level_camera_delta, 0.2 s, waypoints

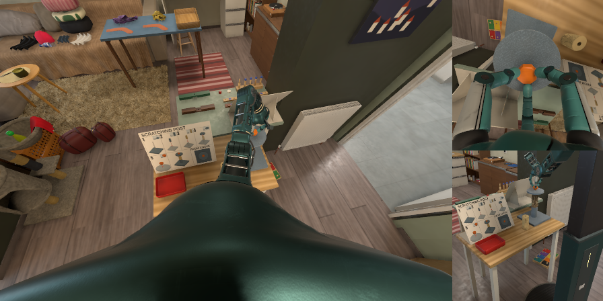R 154 653 504, -1 100 0, -100 -1 1, 30, tips 0 -24 152, 20 12 152, -20 12 153. Base. Camera 971, 0 87 50, 100 0 0

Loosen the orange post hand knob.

R501507500500438500499t500500500i500500500m500500500
